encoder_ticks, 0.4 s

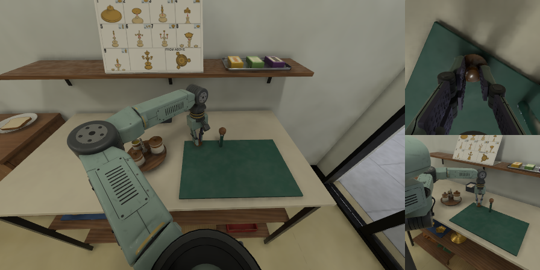R joints -54 100 91 96 80 88 103, 755 57 45, 0 0 -100, 59 -81 0, 18. Torso joints 618. Base. Camera 239 5 553, 73 4 -68, 6 -100 0
1431,3189,3088,3137,2955,3047,3218,18,618,0,0,2048

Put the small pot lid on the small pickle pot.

1430,3197,3079,3134,2946,3055,3220,0,618,0,0,2048
